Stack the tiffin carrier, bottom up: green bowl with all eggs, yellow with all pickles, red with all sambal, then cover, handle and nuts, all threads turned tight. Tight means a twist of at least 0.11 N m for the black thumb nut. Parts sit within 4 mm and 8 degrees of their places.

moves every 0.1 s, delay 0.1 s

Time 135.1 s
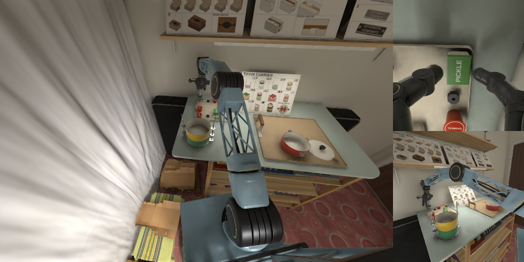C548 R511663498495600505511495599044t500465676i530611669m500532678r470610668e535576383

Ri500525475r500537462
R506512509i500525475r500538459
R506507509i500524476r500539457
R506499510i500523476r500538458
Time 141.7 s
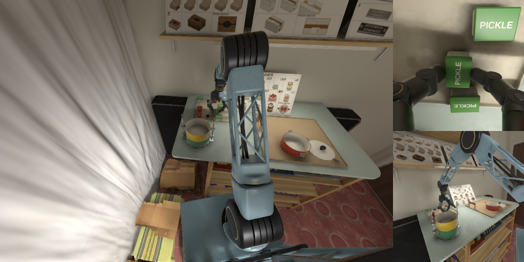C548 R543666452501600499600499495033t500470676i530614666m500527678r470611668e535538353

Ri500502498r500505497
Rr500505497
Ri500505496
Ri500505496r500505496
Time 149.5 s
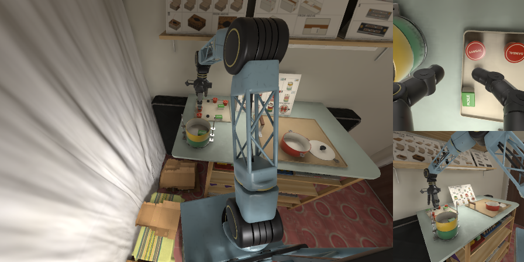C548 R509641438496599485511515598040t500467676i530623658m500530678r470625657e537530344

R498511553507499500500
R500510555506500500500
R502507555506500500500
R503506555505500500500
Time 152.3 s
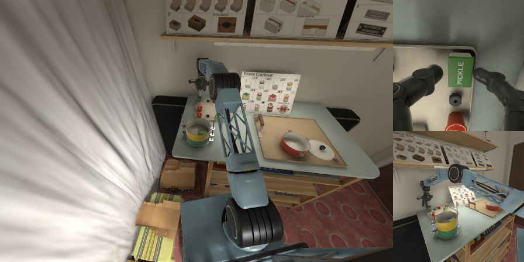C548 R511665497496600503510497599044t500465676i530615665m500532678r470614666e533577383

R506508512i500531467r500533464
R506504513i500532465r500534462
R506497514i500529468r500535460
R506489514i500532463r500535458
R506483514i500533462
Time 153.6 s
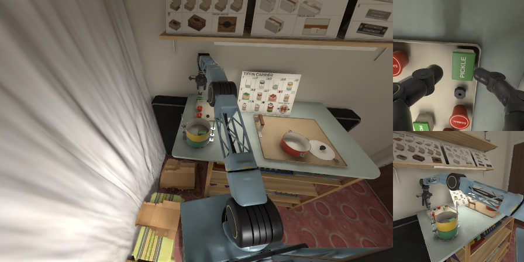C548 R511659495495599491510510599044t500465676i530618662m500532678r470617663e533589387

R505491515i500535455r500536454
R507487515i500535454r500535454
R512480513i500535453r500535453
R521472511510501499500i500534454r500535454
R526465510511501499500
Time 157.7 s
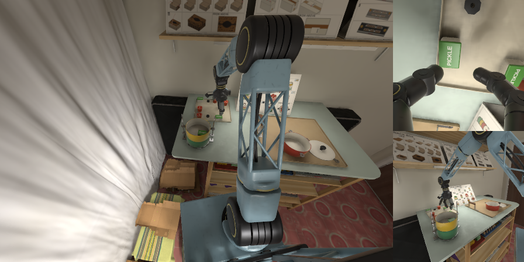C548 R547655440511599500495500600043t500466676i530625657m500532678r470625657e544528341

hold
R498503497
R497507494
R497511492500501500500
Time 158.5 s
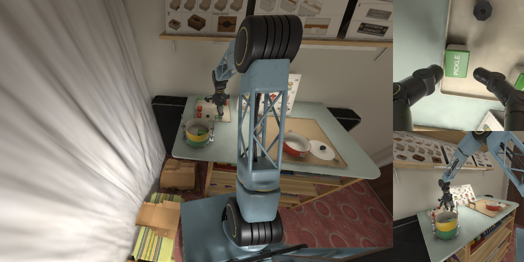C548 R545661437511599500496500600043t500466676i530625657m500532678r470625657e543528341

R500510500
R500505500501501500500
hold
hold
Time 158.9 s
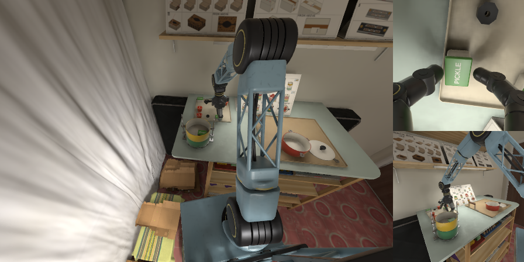C548 R545666436511599500496500600043t500466676i530625657m500532678r470625657e543529343

hold
Rt500501500m500497500
Rt500505500m500494500
Rt500508500m500491500
Rt500511500m500489500
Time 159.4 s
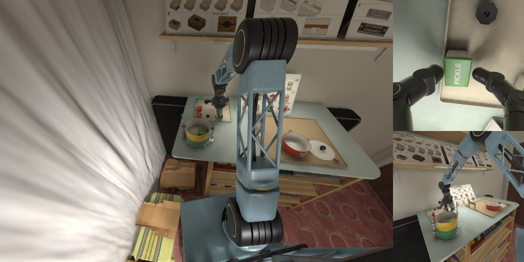C548 R545666437511599501497500600038t500468676i530625657m500529678r470625657e543529343

Rt500501500m500498499
Rt500502499i500497502m500493497r500498501
Rt500505497i500493506m500488495r500494505
Rt500507497i500493506m500487495r500493506
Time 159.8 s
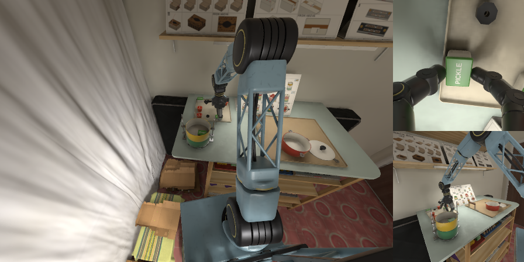C548 R545666437511599501497500600034t500469676i530623659m500527678r470623658e542529343

Rt500509497i500492506m500487496r500492506
Ri500492506r500492506
Ri500492506m500488497r500492506
Rt500508498i500492505r500492505
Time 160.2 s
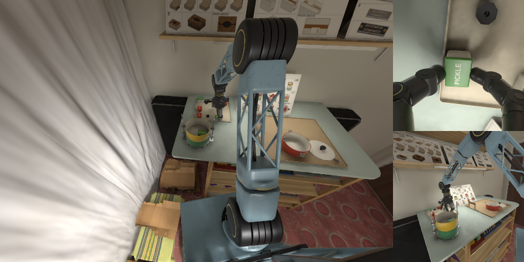C548 R545666437511599501497500600033t500470676i530614665m500526678r470615665e543529343

Ri500492505r500492505
Ri500492505r500492505
Ri500492505r500492505
R500500499i500493504r500492505
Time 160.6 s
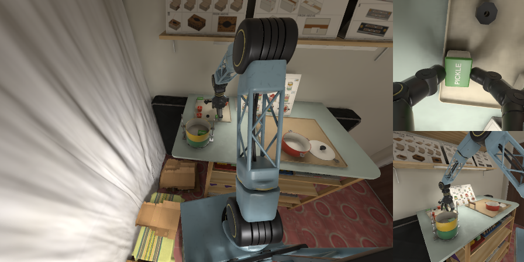C548 R545666437511599501497500600033t500470675i530605671m500526678r470606670e543529343

hold
hold
Rr500498501
hold
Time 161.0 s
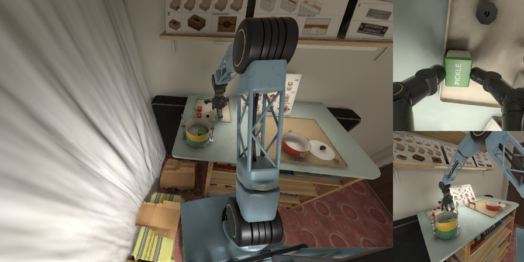C548 R545666437512599501497499600033t500470675i530599675m500526678r470601674e542529342

Ri500506497r500506497
hold
Rr500505497
Ri500505497r500505496
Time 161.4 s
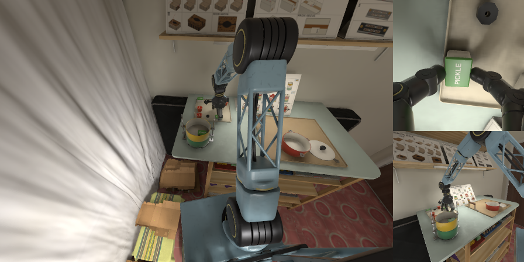C548 R545666436512599501497499600033t500470675i530603673m500526678r470606671e542529342

Ri500505497r500503498
Ri500505497r500502499
Ri500505496
Ri500505496r500503498
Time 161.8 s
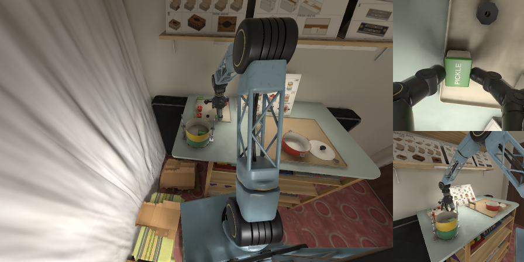C548 R545666436511599501497500600033t500470675i530608670m500526678r470608671e542529343

hold
hold
R500494499
R498486498
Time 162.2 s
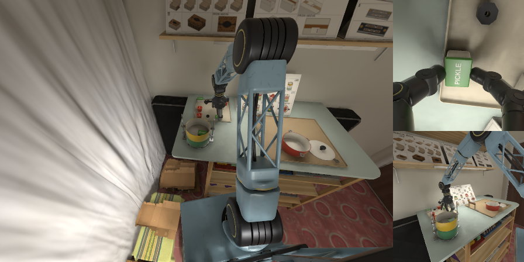C548 R545666436511599501497500600033t500470675i530613666m500526678r470610669e542529343

R493475494
R486467489499500500500
R479462482
R474461478498500500500
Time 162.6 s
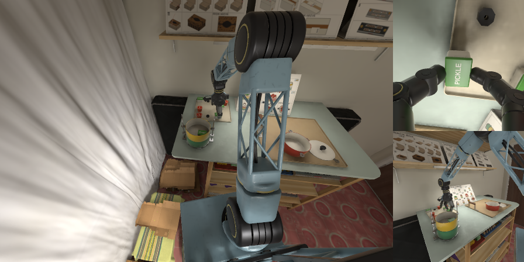C548 R541655433511599500497500600033t500470675i530613666m500526678r470610669e541523334

R471462475497501500500
R469465474496501500500
R468467472495502500500
R467469470494502501500
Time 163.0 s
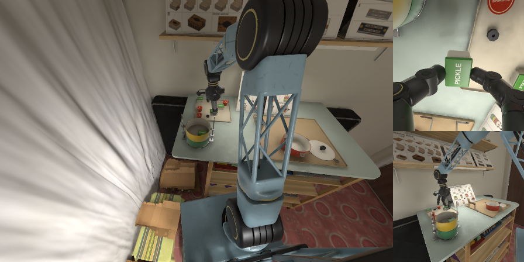C548 R529640423511599497497503600033t500470675i530613666m500526678r470610669e539517322

R467472468493503501500
R467476466491503501500
R467484463489504501500
R467492460488504501500
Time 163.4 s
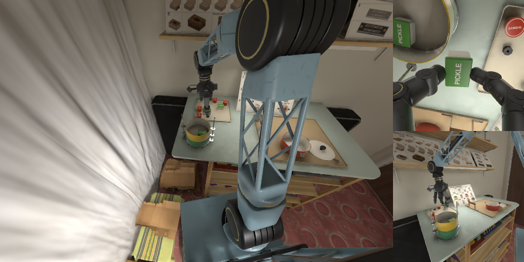C548 R516629409510599487501513599033t500470675i530613666m500526678r470610669e537514315

R468501458488504501500
R470508458488504500500
R474516463490503500500
R480521471492502501500
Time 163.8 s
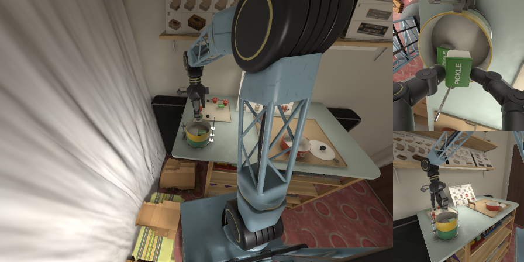C548 R504629393509596474506526596033t500470675i530613666m500526678r470610669e535514313

R488520482495502501500
R495516492
R498509497
R500503499499500500500
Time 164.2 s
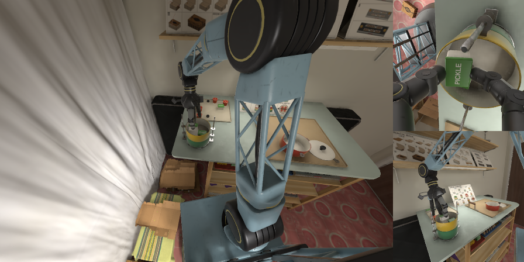C548 R499637385508594466508533594033t500470675i530613666m500526678r470610669e533515315

hold
hold
Ri500505496r500502499
hold
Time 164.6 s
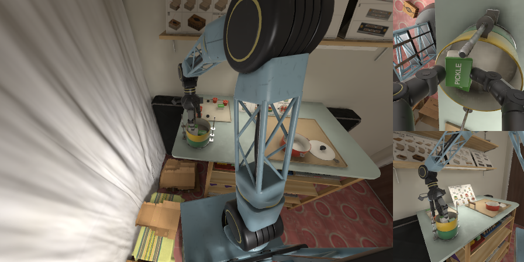C548 R499637385508594466508534594033t500470675i530613666m500526678r470610669e532515316

Ri500505496
Ri500505496
Ri500505496
hold
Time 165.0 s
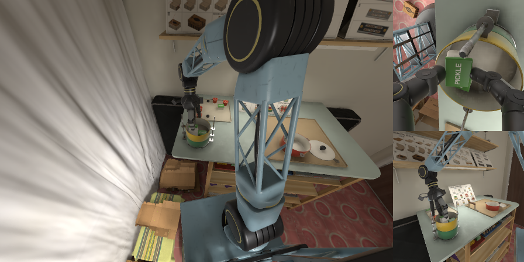C548 R499637385508594466508534594033t500470675i530619662m500526678r470610669e532515316

Ri500503498
hold
hold
R499504500500500501500
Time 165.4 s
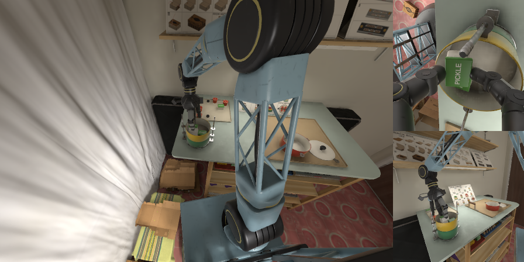C548 R499637385508594466508534594033t500470675i530624658m500526678r470610669e532515316

R499510500500501502500
R500516500500501502500
R500518500500501502500i500502498r500502498
R500518499r500502498
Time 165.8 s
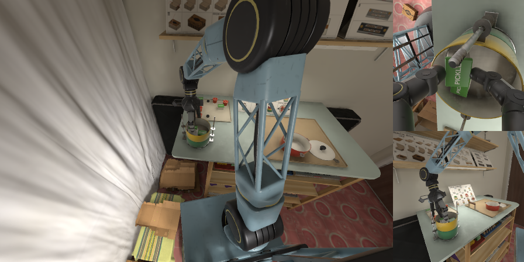C548 R498642385505594466508533594033t500470675i530624658m500526678r470612667e532516317

R500518498r500502498
R500515497i500502498r500502498
R500511497r500502498
R500507496r500502498
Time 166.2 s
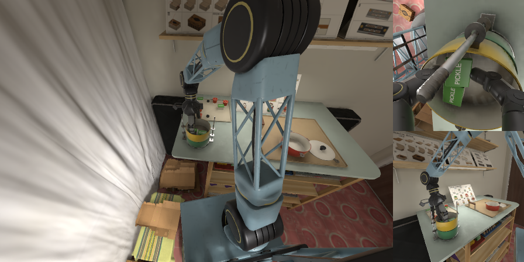C548 R498647385505594468508532594033t500470675i530626656m500526678r470617663e531517320

R500505496498501501500
hold
hold
hold
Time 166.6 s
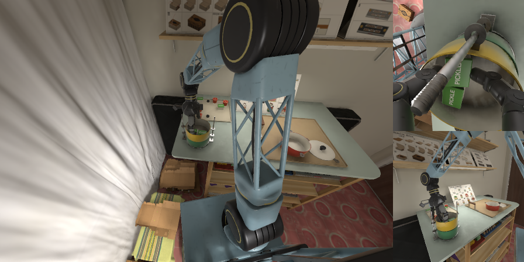C548 R498648385505595468508532594033t500470675i530626655m500526678r470619662e531517320

R501503497
hold
hold
hold
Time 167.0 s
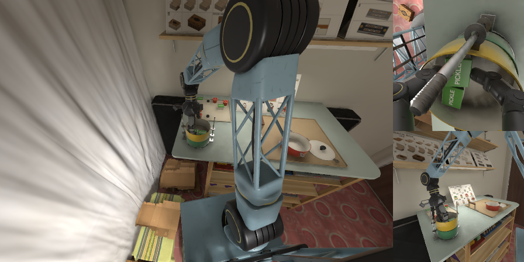C548 R498648385505595468508532594033t500470675i530626655m500526678r470619662e531517320

hold
hold
hold
hold
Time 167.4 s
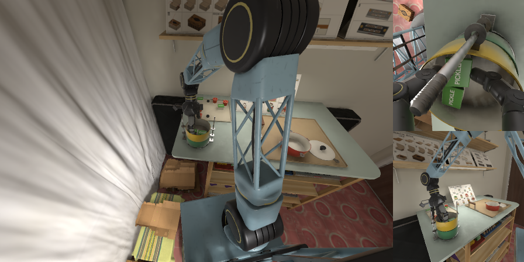C548 R498648385505595468508532594033t500470675i530626655m500526678r470619662e531517320

hold
Rt500504499m500493498r500501499
Rt500501500m500499500r500501500
Rt500499500m500501500
Rr500499501
Rt500499500m500501500r500503497
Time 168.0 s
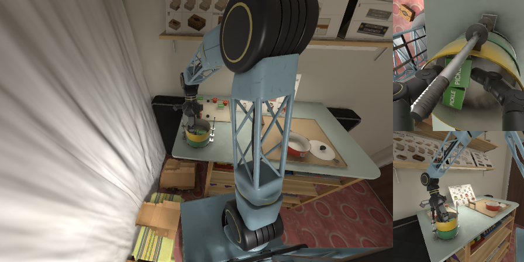C548 R498648385505594467508533594035t500469676i530627655m500528678r470620661e531517320

Rt500499500r500504497
R501498500t500499500m500501500r500498502
R501493500r500497503
R501487500
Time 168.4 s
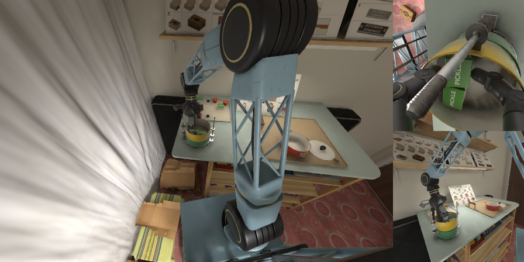C548 R498648385505594466508533594038t500468676i530627655m500529678r470622659e532517320

R501483500t500501500r500497503
R504479503m500501500r500499501
R510474508501500500500i500499501r500502498
R520473516501500501500r500505496
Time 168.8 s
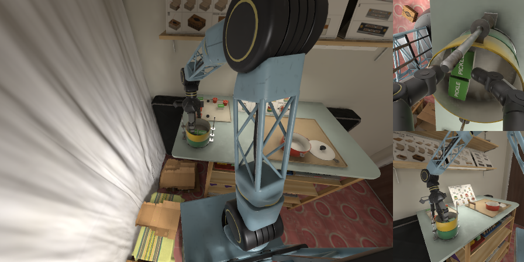C548 R499640386504594466508533594038t500468676i530626655m500529678r470619662e534515316

R530476526502500502500t500499500
R537483534502500503500i500499501r500505496
R539491538503500504500
R537498540505500506500
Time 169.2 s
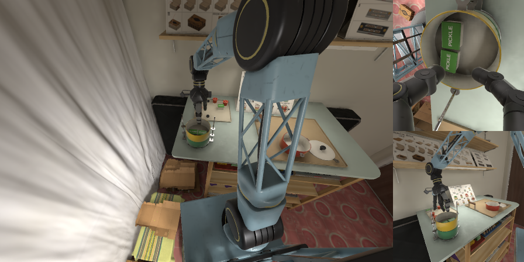C548 R510632395502595469507531595039t500468676i530626656m500530678r470623658e537515317

R534504542506499507500
R532510543508500509500r500502498
R529515545509500510500
R526519545510500511500
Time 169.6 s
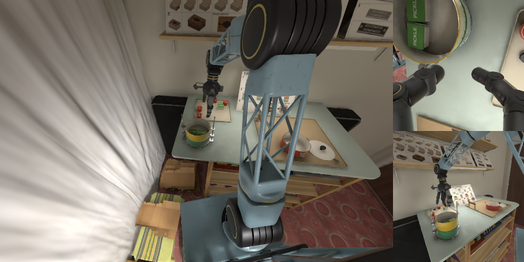C548 R526634415490597478504523597039t500467676i530625657m500530678r470623659e544519327

R523521546510500511500r500503497
R522521547510500511500
R522520547509500510500
R523518547508501508500
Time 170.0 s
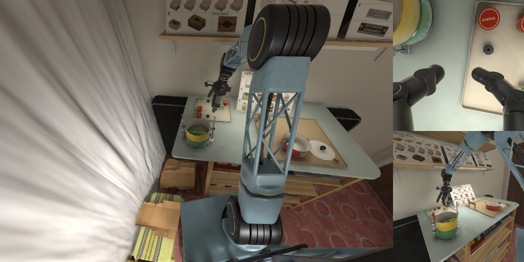C548 R534641432477597488500512599039t500467676i530625657m500530678r470622659e550524336

R524516547507501507500
R525514547506501505500
R527513546504500504500
R525514544503500503500
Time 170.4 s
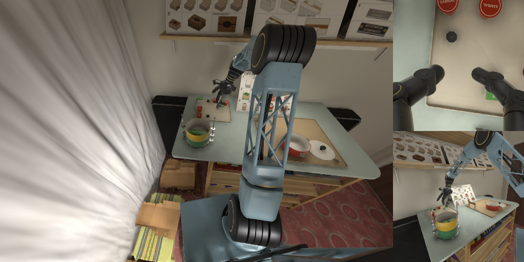C548 R544647451468595497500504600039t500467676i530625657m500530678r470622659e558534349

R524517539
R518518530502501501500
R510516517
R504511507
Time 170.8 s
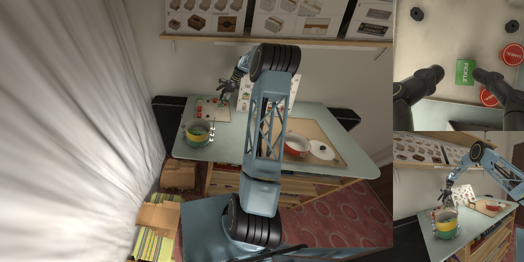C548 R553654467465594498500502600039t500467676i530625657m500530678r470622659e564547361

R500505501
hold
hold
hold
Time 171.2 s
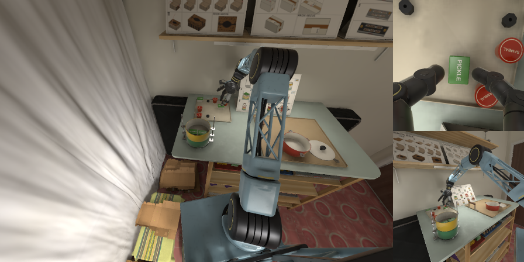C548 R554657469465594499500501600039t500467676i530625657m500530678r470622659e565549363

R500506501501501500500t500498500m500503500
R500511502501502500500
R500516501
R500517501500502500500
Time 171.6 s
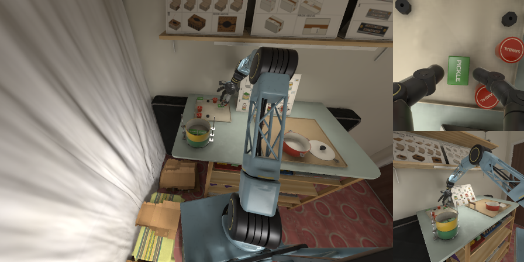C548 R554659470465594501502500600042t500466676i530625657m500532679r470622659e565550364

R500516501
R500513500
R500508499
hold
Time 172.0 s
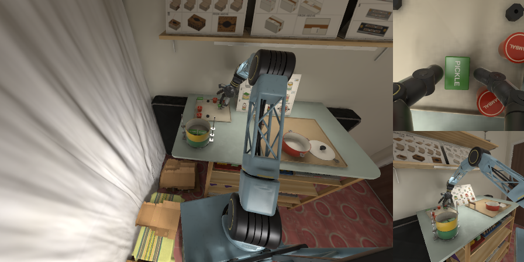C548 R554666470465594501503500600044t500465676i530625657m500533679r470622659e566552365

R500500500
hold
Rt500502500m500497499r500502498
Rt500505500m500494499
Rt500509500m500491500
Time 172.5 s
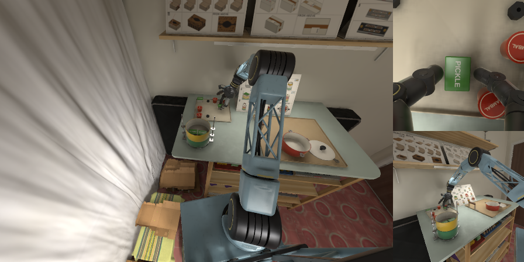C548 R554666470465594501503500600042t500466676i530625657m500531678r470622660e566552365

Rt500511500m500489500r500503497
Rt500501500m500499500
Rt500502498i500497503m500495497r500502498
Rt500504497i500493506m500489495r500498501
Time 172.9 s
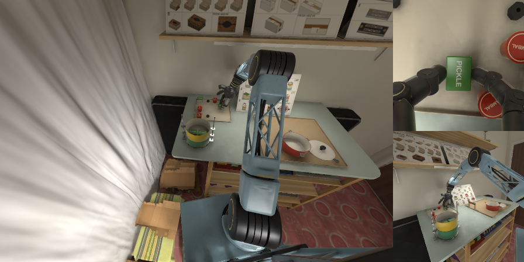C548 R554666470465594501503500600034t500471677i530625657m500528679r470621660e566552365

R500500500t500507497i500493506m500488496r500494505
Rt500508498i500492506r500493505
Ri500492506r500495504
Ri500492506r500495503
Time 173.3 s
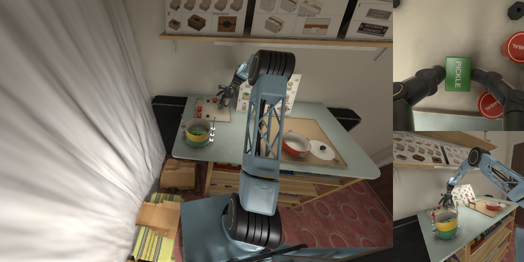C548 R554666470465594501503500600033t500470675i530618663m500527677r470614666e566552365

Ri500492505r500494504
Ri500492505
Ri500505497r500502498
Ri500505496r500505496
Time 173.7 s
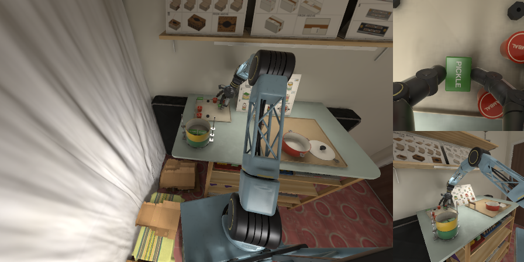C548 R554666470465594501503500600033t500470675i530607670m500527677r470607671e566552365

Ri500505496
Ri500502498r500505496
Ri500502498r500505496
Ri500502498r500505496
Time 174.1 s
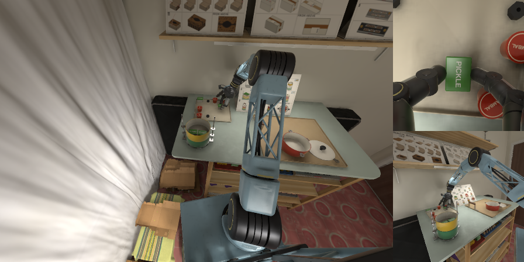C548 R554666470465594501503500600033t500470675i530609669m500527677r470612667e566552365

Rr500505496
hold
hold
hold
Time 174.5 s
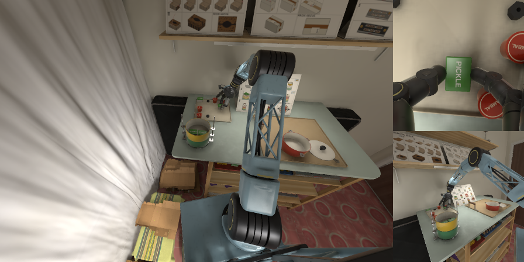C548 R554666470465594501503500600033t500470675i530606672m500527677r470618662e566552365

R500493499
R498485498501500500500
R493474491502501500500
R487466483503501500500
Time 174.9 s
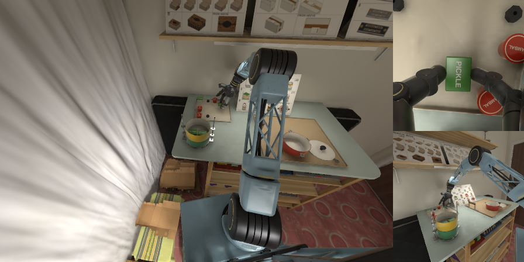C548 R554662469465594502503499600033t500470675i530605672m500527677r470618662e565550364

R479463473504502499500
R474465466504502499500
R470469461504502500500
R469472459504502500500
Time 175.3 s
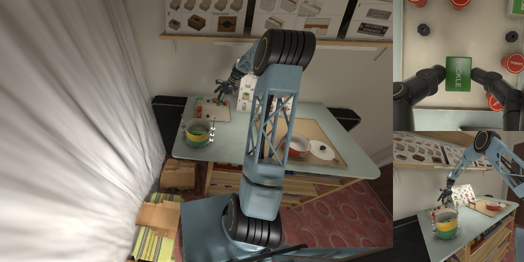C548 R544647456466593510507492599033t500471675i530605672m500527677r470618661e560532345

R468474458503502500500
R468476458503501500500
R468479457503501500500
R468481456502501501500
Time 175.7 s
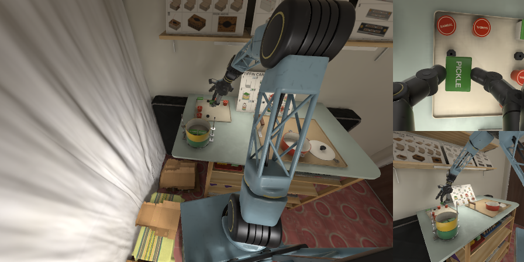C548 R532638441466593515509487599033t500471675i530605672m500527677r470618661e555521330

R467483455502501501500
R468486454502501500500
R468490453501501500500
R468494453501501500500
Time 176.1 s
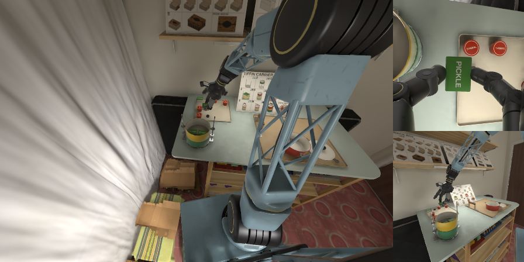C548 R517631420466592520512483598033t500471675i530605672m500527677r470618661e549510306

R468499453
R469502453501500500500
R472508457
R476514463500500501500
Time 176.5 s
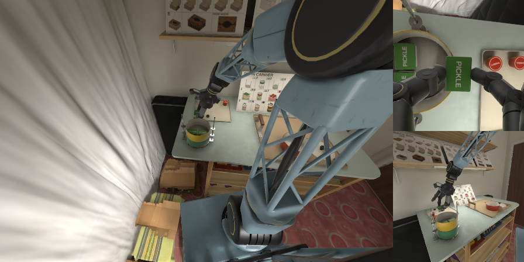C548 R505631403466591522512481597033t500471675i530605672m500527677r470618661e547507293

R485516476
R493514488500500500500
R498508496
hold
